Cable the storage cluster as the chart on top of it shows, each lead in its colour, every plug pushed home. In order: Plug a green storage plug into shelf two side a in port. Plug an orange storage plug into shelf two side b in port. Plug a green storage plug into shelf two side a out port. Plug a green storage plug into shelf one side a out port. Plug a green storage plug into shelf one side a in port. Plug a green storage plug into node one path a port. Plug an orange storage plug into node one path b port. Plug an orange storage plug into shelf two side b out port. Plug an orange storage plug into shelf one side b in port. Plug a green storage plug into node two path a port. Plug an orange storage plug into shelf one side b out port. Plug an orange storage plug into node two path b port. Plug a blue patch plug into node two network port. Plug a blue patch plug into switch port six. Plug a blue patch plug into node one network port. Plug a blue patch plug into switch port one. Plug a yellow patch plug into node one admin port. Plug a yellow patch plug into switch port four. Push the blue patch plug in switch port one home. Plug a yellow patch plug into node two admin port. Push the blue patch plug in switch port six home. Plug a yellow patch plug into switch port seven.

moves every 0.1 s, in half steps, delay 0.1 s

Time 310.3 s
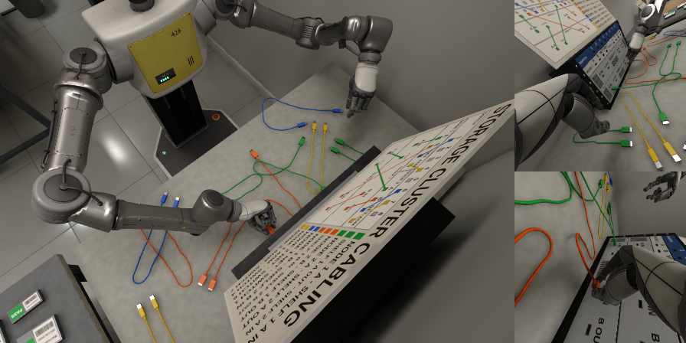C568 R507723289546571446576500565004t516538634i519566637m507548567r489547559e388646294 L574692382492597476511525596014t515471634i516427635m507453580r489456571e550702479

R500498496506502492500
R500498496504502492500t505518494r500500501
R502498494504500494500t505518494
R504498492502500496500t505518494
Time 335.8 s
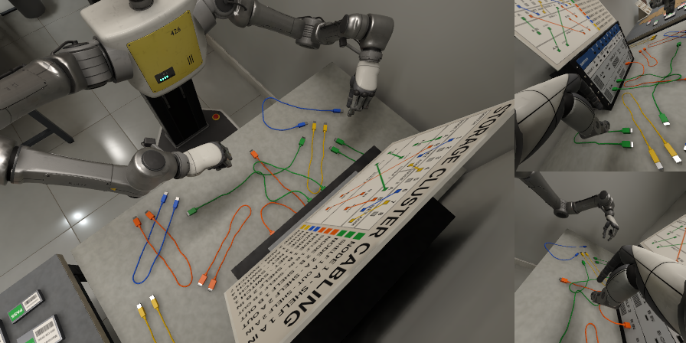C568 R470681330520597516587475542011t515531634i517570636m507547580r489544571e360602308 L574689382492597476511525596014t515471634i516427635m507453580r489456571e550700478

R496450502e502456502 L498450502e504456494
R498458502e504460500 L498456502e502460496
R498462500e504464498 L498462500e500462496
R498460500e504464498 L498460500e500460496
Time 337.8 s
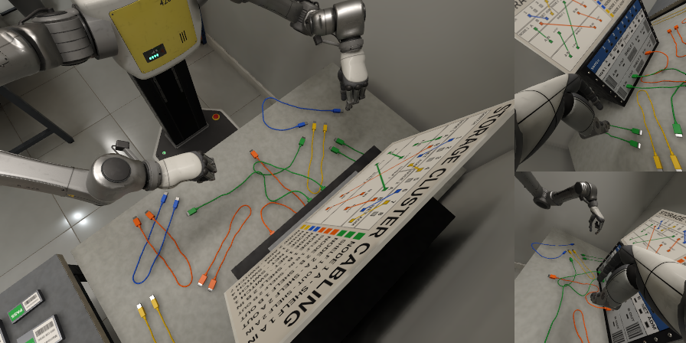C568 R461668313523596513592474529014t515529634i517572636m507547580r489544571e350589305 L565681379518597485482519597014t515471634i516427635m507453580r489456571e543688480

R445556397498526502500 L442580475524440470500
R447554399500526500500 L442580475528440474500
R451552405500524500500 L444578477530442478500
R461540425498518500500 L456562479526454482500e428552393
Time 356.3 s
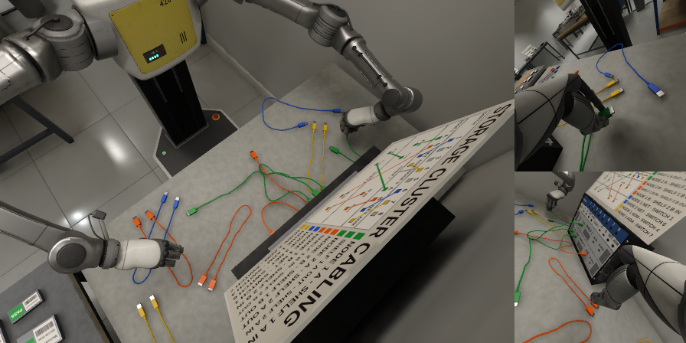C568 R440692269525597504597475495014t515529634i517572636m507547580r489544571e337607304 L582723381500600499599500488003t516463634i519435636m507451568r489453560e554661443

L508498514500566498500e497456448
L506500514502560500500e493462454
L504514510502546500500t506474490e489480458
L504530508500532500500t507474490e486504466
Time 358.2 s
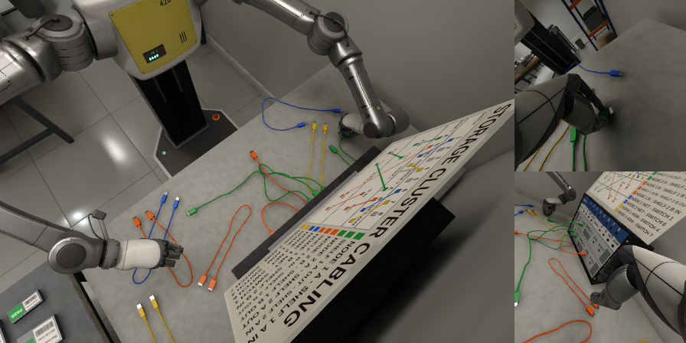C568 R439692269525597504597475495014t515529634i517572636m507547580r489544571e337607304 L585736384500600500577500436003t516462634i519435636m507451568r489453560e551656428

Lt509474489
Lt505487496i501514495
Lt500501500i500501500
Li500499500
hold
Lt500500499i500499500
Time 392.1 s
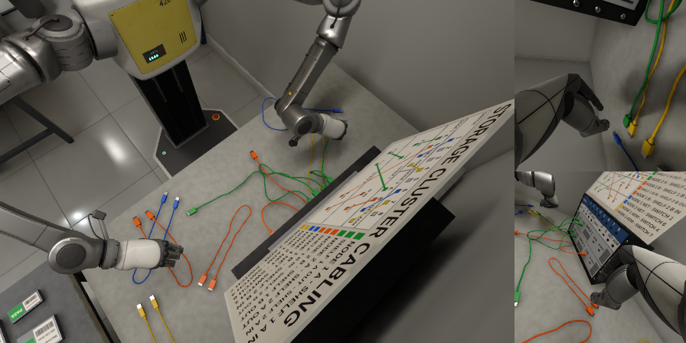C568 R439692269525597504597475495014t515529634i517572636m507547580r489544571e337607304 L568720382529571565409501540010t515468634i516430635m507453580r489456571e554627426

hold
hold
hold
hold
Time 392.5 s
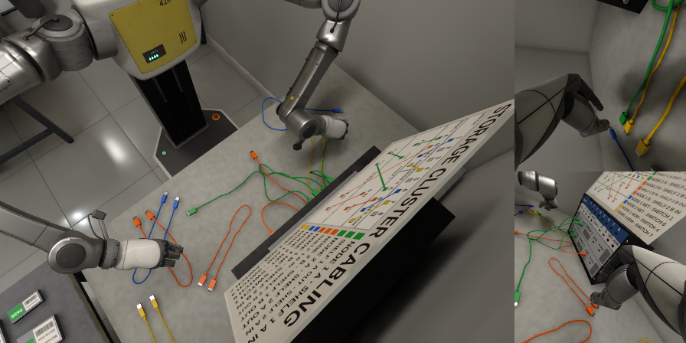C568 R439692269525597504597475495014t515529634i517572636m507547580r489544571e337607304 L569722383524571567406501534010t515468634i516430635m507453580r489456571e554630426

hold
L502500502
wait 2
L504514518500498500500t500501500
L509528536500496500500
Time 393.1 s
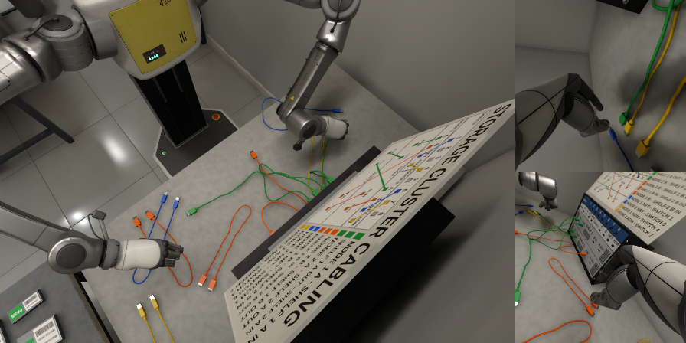C568 R439692269525597504597475495014t515529634i517572636m507547580r489544571e337607304 L569722383524571566406501534010t515468634i516430635m507453580r489456571e554630426

L515540552500496500500
L515544556498496500500
L511544548500496502500e506526520
L506540530500496500500e500522506
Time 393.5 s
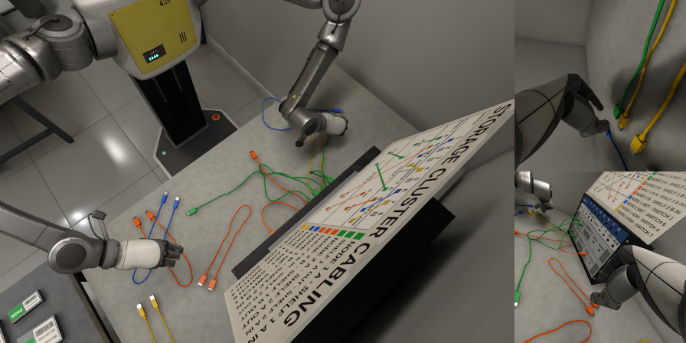C568 R439692269525597504597475495014t515529634i517572636m507547580r489544571e337607304 L572730393522571567405501531011t515469634i516430635m507453580r489456571e556634431

L502528508
L496514492
L494506484
L494500482
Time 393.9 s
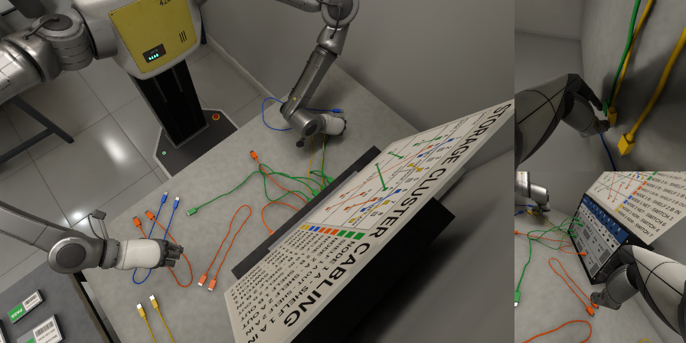C568 R439692269525597504597475495014t515529634i517572636m507547580r489544571e337607304 L572737395521570568404500529012t515469634i516430635m507453580r489456571e555639430

L494500480t500499500
L494500482
L494502482
L494502484
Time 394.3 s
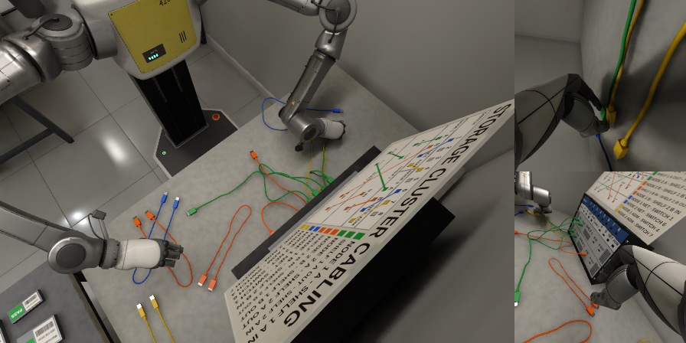C568 R439692269525597504597475495014t515529634i517572636m507547580r489544571e337607304 L571737391521570568404500529012t515470634i516430635m507453580r489456571e554639428

L496502490t500498500
hold
hold
hold
Lt501497499i500500501
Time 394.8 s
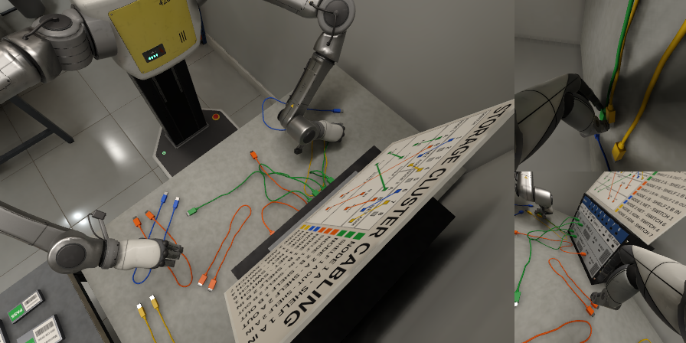C568 R439692269525597504597475495014t515529634i517572636m507547580r489544571e337607304 L570737389521570568404500530012t515470635i516430635m507453580r489456571e553640426

hold
hold
hold
hold
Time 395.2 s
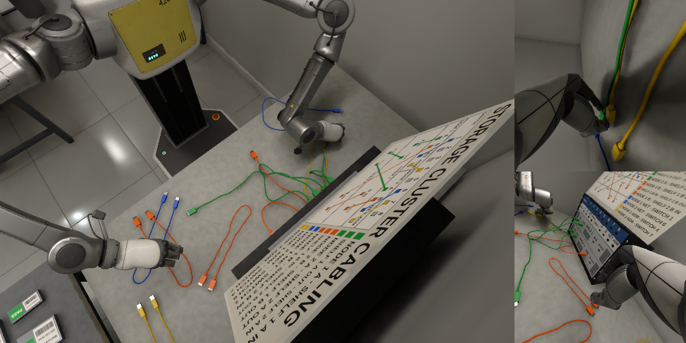C568 R439692269525597504597475495014t515529634i517572636m507547580r489544571e337607304 L570737389521570568404501529010t515468634i516430636m507453580r489456571e553640426

L502502512
L506502520i500499500
L506502520i500499499
L502502512500500502500t500501500
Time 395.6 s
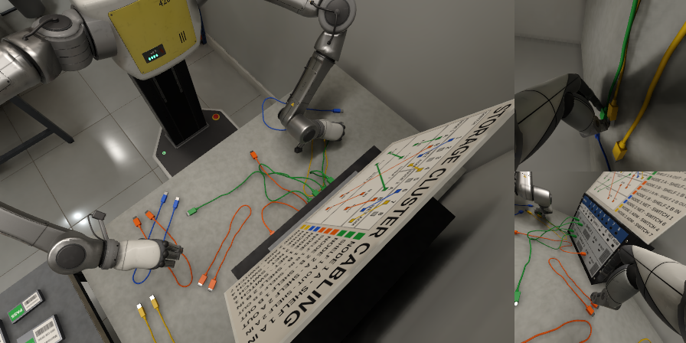C568 R439692269525597504597475495014t515529634i517572636m507547580r489544571e337607304 L571737390522570568404501530009t516467634i516431636m507453580r489456571e554640427

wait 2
Lt500501501
Lt500498501i500503501
hold
Lt501496500i501504500
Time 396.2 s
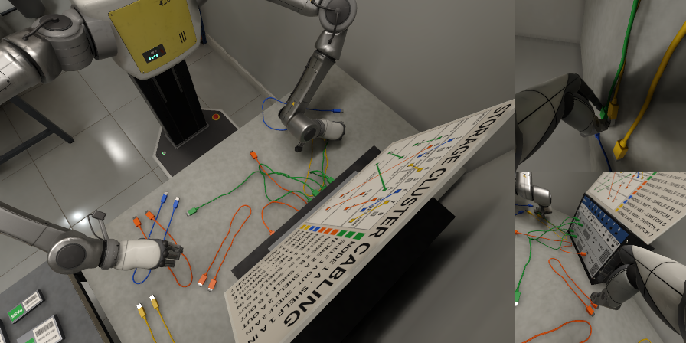C568 R439692269525597504597475495014t515529634i517572636m507547580r489544571e337607304 L571737391521571568405500530009t516467634i516430635m507453580r489456571e554640428

Lt501495500i501507500
Lt501494500i501508500
hold
Lt501494498i502509497
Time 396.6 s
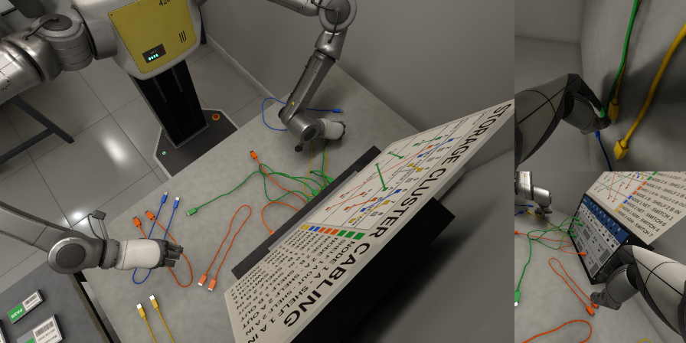C568 R439692269525597504597475495014t515529634i517572636m507547580r489544571e337607304 L571736391521571568405500530005t516465635i516432637m507453580r489456571e554639428

Lt501483494i503519493m500500497r500500498
Lt503474489i505527488r500500497
L500502506t503471488i505529487m500500496r500500497
L500490506t503472488m500500497r500500497
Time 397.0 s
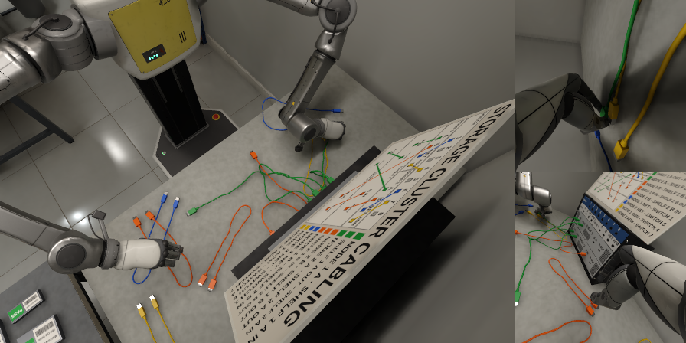C568 R439692269525597504597475495014t515529634i517572636m507547580r489544571e337607304 L571736391521570568404500530003t516463634i517435636m507453578r489456569e554640428

L500480504t503473489i504529487m500500497r500500497e502484500
L502472502t502477491i502526489m500500497r500500497e502478500
L500472502t501485495i500519493m500500497r500499497e502482502
L498482502t501487496i501515495m500500497r500499497e500490498
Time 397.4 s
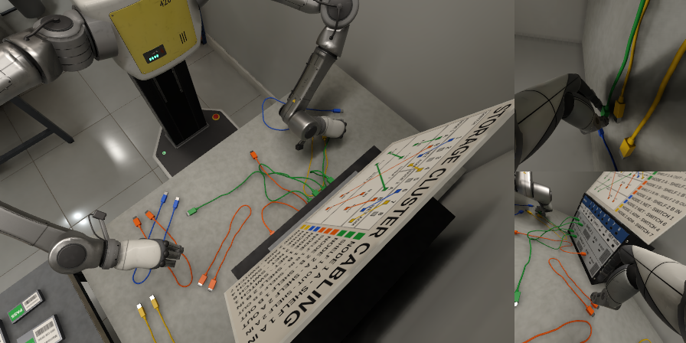C568 R440692269525597504597475495014t515529634i517572636m507547580r489544571e337608304 L571733391521571568405500530002t516462634i518435636m507453574r489456565e555636429

L498494504t502487496m500500497r500499497
Lt502486496m500500497r500499497
Lt502486496m500500497
L500494502t502484495i503516495m500499498r500499499
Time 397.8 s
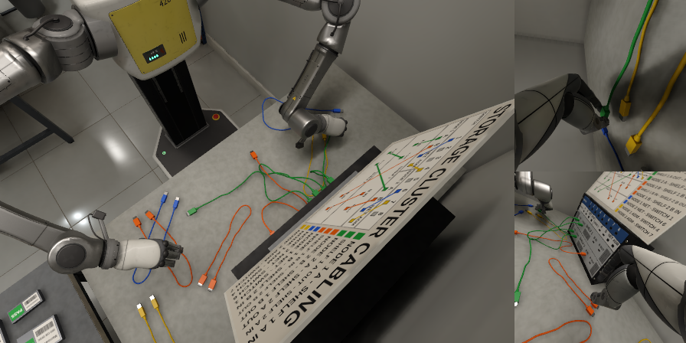C568 R439692269525597504597475495014t515529634i517572636m507547580r489544571e337607304 L571731391521571568404500530003t516464635i517435636m507453570r489455561e555635429

L500478502t502482494i503518494m500499498r500499499
L500462498498502500500t502482494m500499499
L494458488498514500500t503482494m500499499
L484460476500528500500t502482494
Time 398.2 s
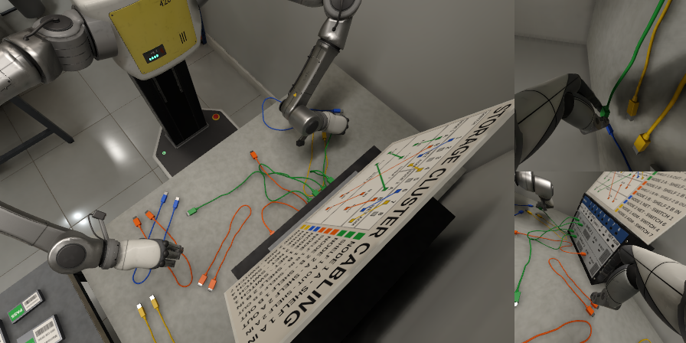C568 R439692269525597504597475495014t515529634i517572636m507547580r489544571e337607304 L571725390522571567405500531004t516463634i517435636m507452568r489454560e556632431

L475458462500544500500
L469458452500558500500e498460498
L467456448500564500500t503480493i504520492e498458502
L467454444500568500500t503477492i504523491e498458506
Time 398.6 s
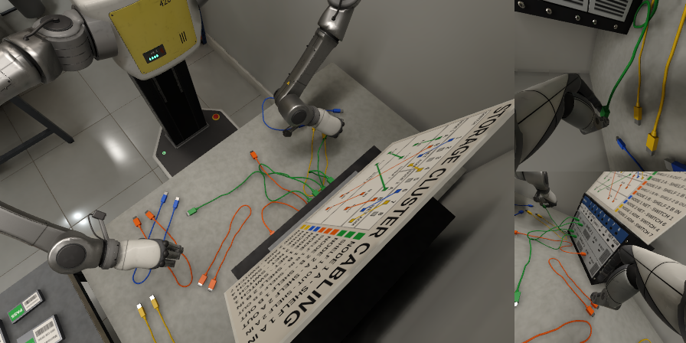C568 R439692269525597504597475495014t515529634i517572636m507547580r489544571e337607304 L566717381545571555422500563004t516463634i517435636m507451568r489454560e556624431

L467454444500568500500t504474490i505527489e502456516
L467454446498568502500t504470488i505529487e509474536
L467454446498570502500t504467486i506532485e515488554
L471454446498570500500t505464483i507535482e511480550
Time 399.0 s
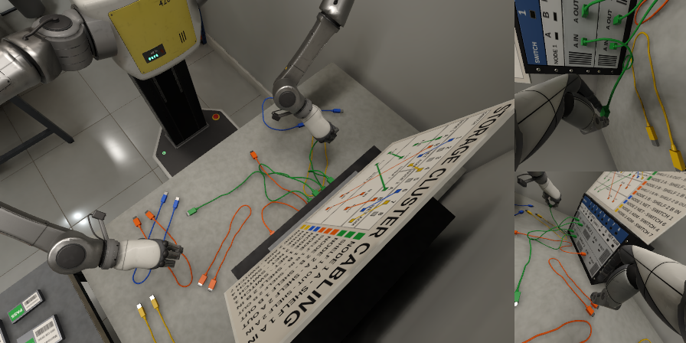C568 R439692269525597504597475495014t515529634i517572636m507547580r489544571e337607304 L560707367565571526463500593003t516463634i517435636m507451568r489454560e556616435

L473454448498568500500t505465483
L473452446500568502500t505465483
L473454446500570502500t505465484
L475454446498570502500t505466484i507536482e503476540
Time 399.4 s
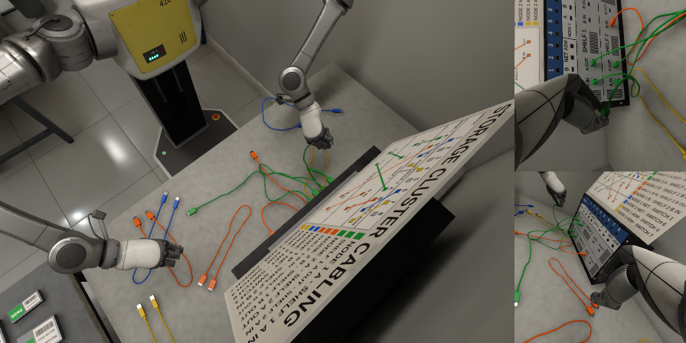C568 R439692269525597504597475495014t515529634i517572636m507547580r489544571e337608304 L553697353570571491513500599003t516462634i517435636m507451568r489454560e558610445

L477454446498570504500t505466484
L477452444500568502500t505465484
L481456448500564502500t505465484
L487462452500556502500t505465484
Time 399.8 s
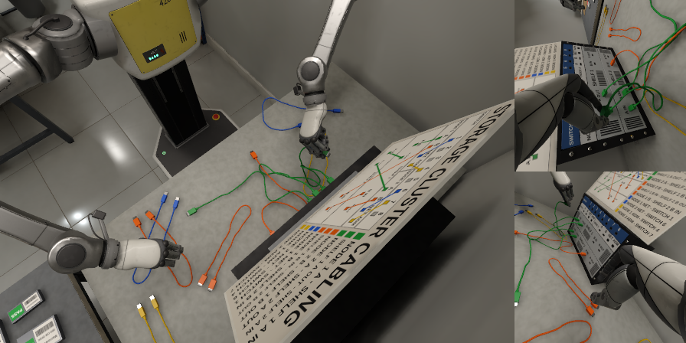C568 R439692269525597504597475495014t515529634i517572636m507547580r489544571e337607304 L547687340557571458560500580003t516462634i517435636m507451568r489454560e558606451

L505476452500540502500t505465484
L523490450498522502500t505465484
L527500458498510502500t505465484
L526502470t505465484
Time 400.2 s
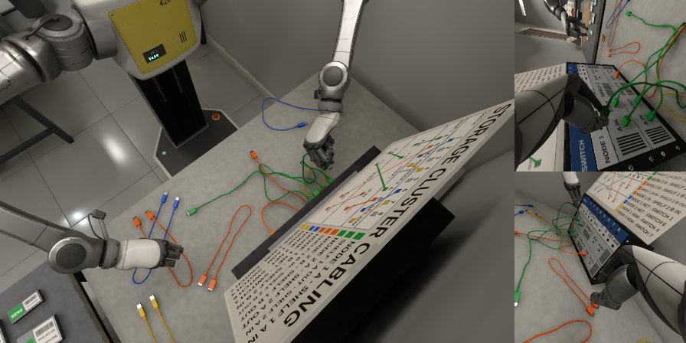C568 R439692269525597504597475495014t515529634i517572636m507547580r489544571e337607304 L549683328544572446578500563003t516462634i517435636m507451568r489454560e558609449

L514500486t505465484
Lt504468486i506533485
Lt503476491i505525490m500500499r500499499
L500498502t502483494i503518493
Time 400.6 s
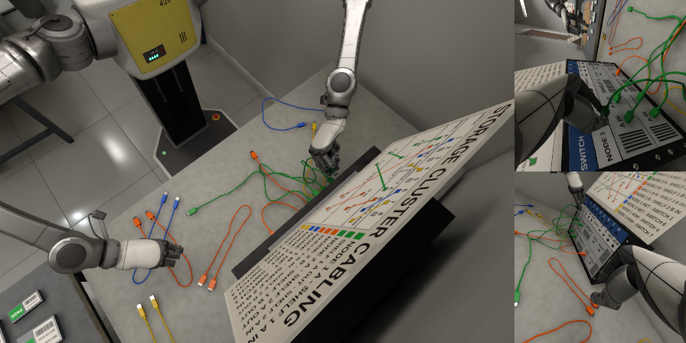C568 R439692269525597504597475495014t515529634i517572636m507547580r489544571e337607304 L551684325543572445578501562003t516462634i517435636m507451568r489454560e559612446

Lt502484494
L504498500500500504500t502483494
L506498502500500510500t502483495i503519494m500500501r500500501
L506498502500502512500
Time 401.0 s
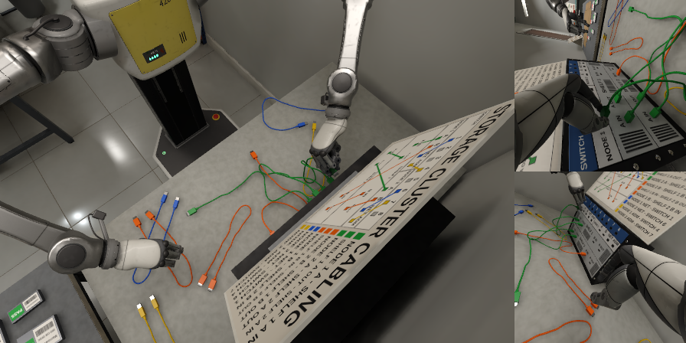C568 R439692269525597504597475495014t515529634i517572636m507547580r489544571e337607304 L552684325542573445578502562004t516463634i517435636m507451567r489453559e559612446

L506498500498502510500
L508498496498500506500t503482494
L510498492500500504500
L508498490
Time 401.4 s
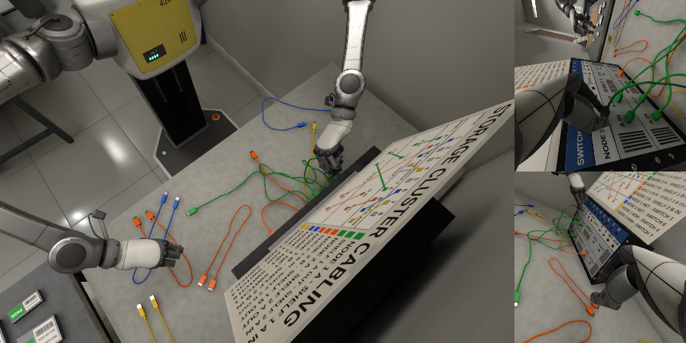C568 R440692269525597504597475495014t515529634i517572636m507547580r489544571e337607304 L553684324536575445578507562004t516463635i517435636m507451568r489453560e559615447

L508498492
hold
L504498500t503479492i504522491
L504500500t504475491i505525490
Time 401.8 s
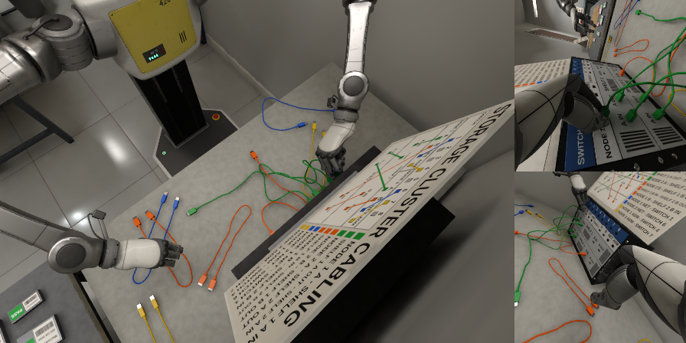C568 R439692269525597504597475495014t515529634i517572636m507547580r489544571e337607304 L554684322536575445579508561004t516463635i517435636m507451568r489453560e559616445

Lt504472489i506528488
Lt504469486i502531485
Lt505472488i497530486
Lt505469487i505531486
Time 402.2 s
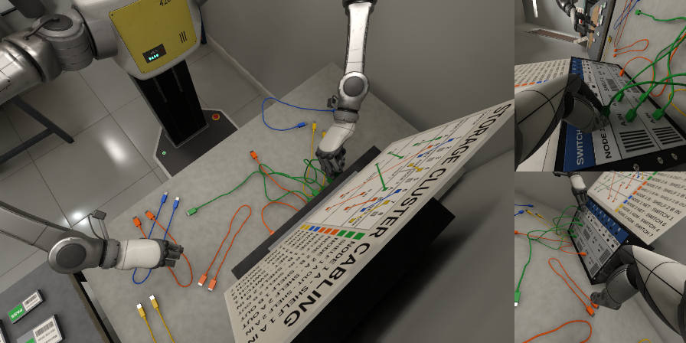C568 R439692269525597504597475495014t515529634i517572636m507547580r489544571e337607304 L554684322536575445579508561003t516462634i517435636m507451568r489453560e559616445

Lt506466484i506534483
Lt506465483i507535482
Lt506465483
L504498500t506465484
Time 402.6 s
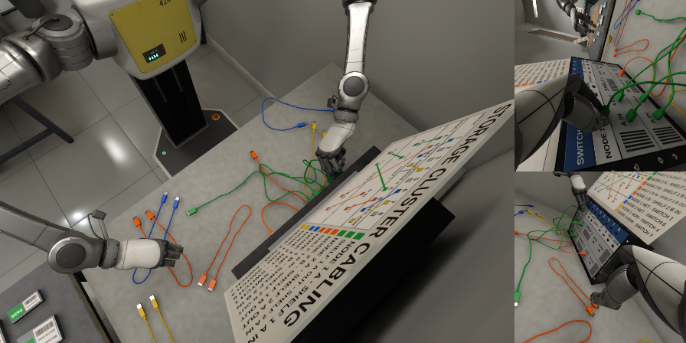C568 R439692269525597504597475495014t515529634i517572636m507547580r489544571e337607304 L554684322536575445579508561003t516462634i517435636m507451568r489453560e559616445

L508500496t506465484
L512500492t506465484
L514500490t506465483
L516502490t506465483
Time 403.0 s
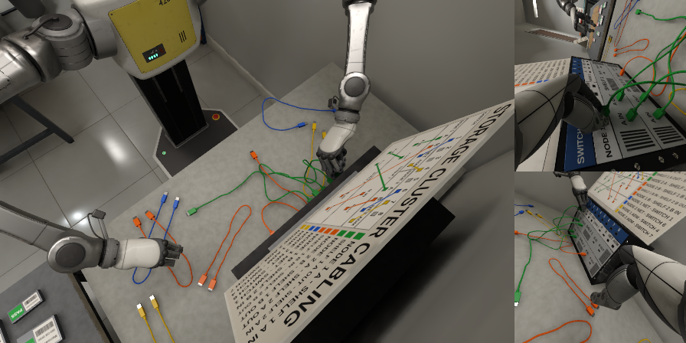C568 R439691269525597504597475495014t515529634i517572636m507547580r489544571e337607304 L555684321535576445579508561003t516462634i517435636m507451568r489453560e559616444

Lt506465483
Lt504466484i507536482
Lt504466484
L512502492t504466484
L512502490t504466484
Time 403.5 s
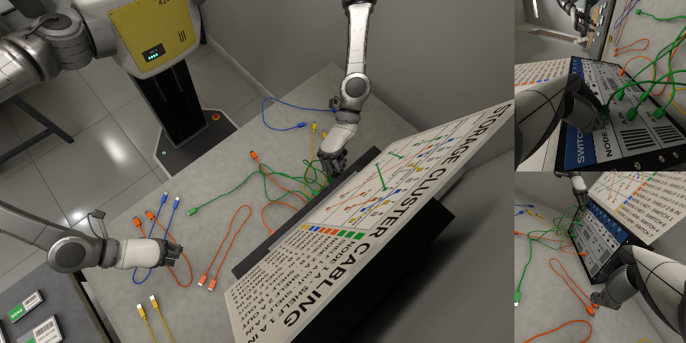C568 R439691269525597504597475495014t515529634i517572636m507547580r489544571e337608304 L555684321535576445579508561002t517461634i517434636m507451568r489453560e559617444

L510502488t504466484
Lt504466484
L512500488t504466484
L516498490t504466484
L518500492t504466484
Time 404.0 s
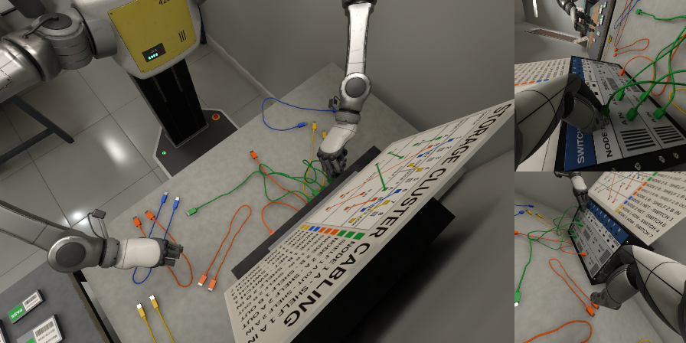C568 R439691269525597504597475495014t515529634i517572636m507547580r489544571e337608304 L555684321535576445579508561003t517462634i517435636m507451568r489453560e559616443

L518504492t504466484
L516508490t504466484
L514508488t504466484
L512506486t504466484
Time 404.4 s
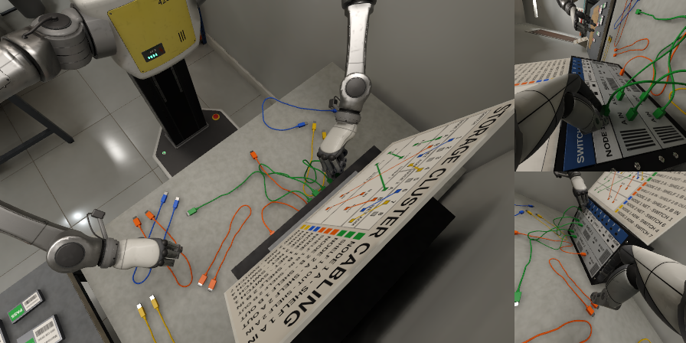C568 R439691269526597504597475495014t515529634i517572636m507547580r489544571e337608304 L555684321535576445579508561002t517461634i517434636m507451568r489453560e559617443

L512502486t504466484
L514498486t504466484
L516498488t504466484
L516500488t504466484
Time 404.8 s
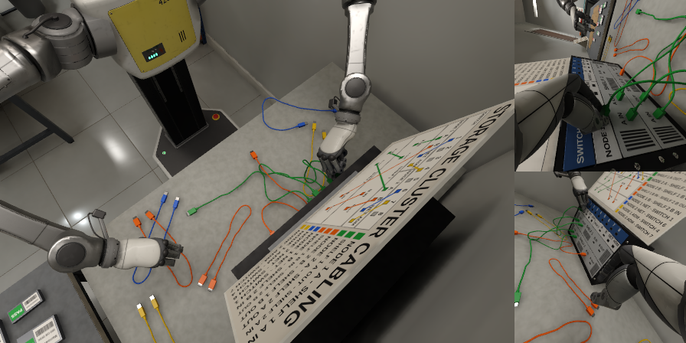C568 R439691269525597504597475495014t515529634i517572636m507547580r489544571e337608304 L555684321535576445579508561002t517461634i517435636m507451568r489453560e559616443

L516502488t504466484
Lt504466484
L516502488t504466484
Lt504466484
Lt504466484
L514502490t504466484
L506500496t504466484
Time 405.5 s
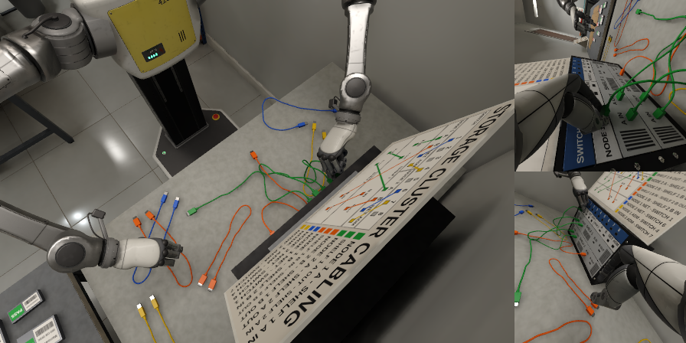C568 R439691269525597504597475495014t515529634i517572636m507547580r489544571e337608304 L555684321535576445579508561002t517461634i517434636m507451568r489453560e559617443

L500498502t504466484
Lt504466484
Lt504466484
Lt504466484
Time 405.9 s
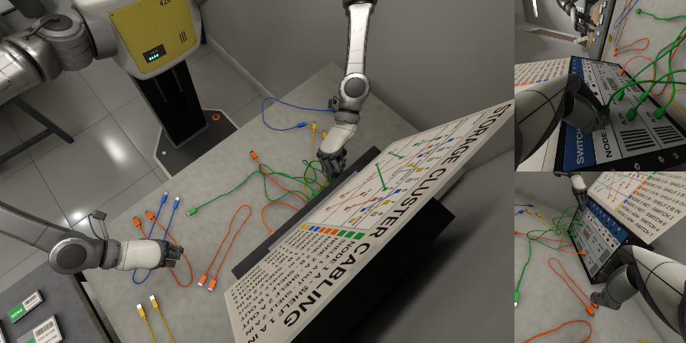C568 R440692269525597504597475495014t515529634i517572636m507547580r489544571e337608304 L555684321536576445579508561003t517462634i517435636m507451568r489453560e559616444

Lt504466484
Lt502477491i504525490
Lt501494498i501506498
Lt500501500i500499500
hold
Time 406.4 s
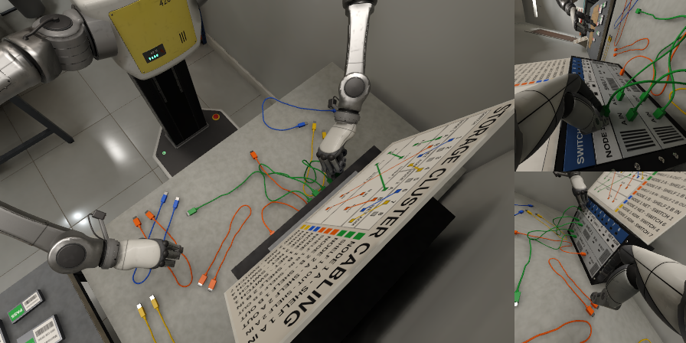C568 R439692269525597504597475495014t515529634i517572636m507547580r489544571e337607304 L555684321536575445579508561005t516463634i516433636m507451568r489453560e559616444

hold
Lt500501500i500500499
Lt499504500i499497500
Lt499507500i499495499m500502503r500502504
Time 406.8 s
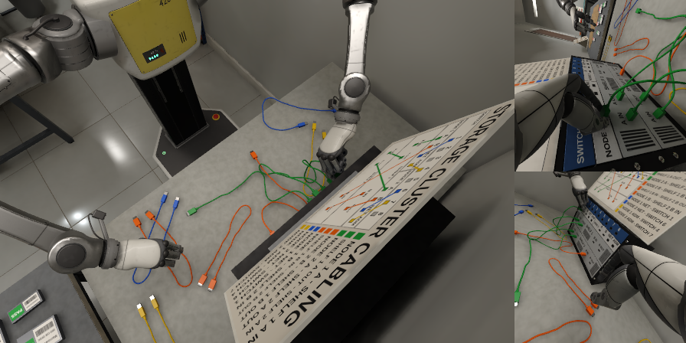C568 R439692269525597504597475495014t515529634i517572636m507547580r489544571e337607304 L555684321536575445578508561006t516464634i516432636m507451568r489453560e559616444

Lt499508500m500501504r500501505
Lt499508501i500499500m500501508r500501506
L500498504t499507501i500501500r500501506
L492500510t499506501i500502500
